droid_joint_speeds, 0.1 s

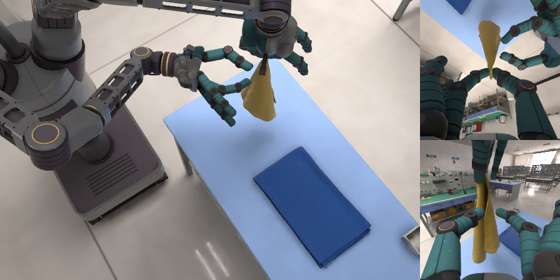R joints -17 93 52 106 -6 -76 19, 524 613 1211, 67 74 -2, 74 -67 0, 31, tips 0 -31 231, 37 164 206, 0 28 235, -37 164 206. L joints -19 42 -83 77 15 76 -7, 551 678 1313, -20 18 -96, -70 -71 1, 0, tips 0 17 232, 37 -124 232, 0 -11 235, -37 -124 232. Torso joints 213. Camera 1093 176 2396, -34 17 -93, 54 84 -5

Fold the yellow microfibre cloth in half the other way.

[-0.03, 0.01, 0.01, -0.14, 0.01, 0.10, 0.01, 0.84, 0.000, 0.000, 0.000, 0.000, 0.000, 0.000, 0.000, 0.000, 0.000, 0.000, 0.000, 0.000, -0.01, 0.00, 0.00, 0.00, 0.00, 0.00, 0.00, 1.00, 0.000, 0.000, 0.000, 0.000, 0.000, 0.000, 0.000, 0.000, 0.000, 0.000, 0.000, 0.000, 0.000]
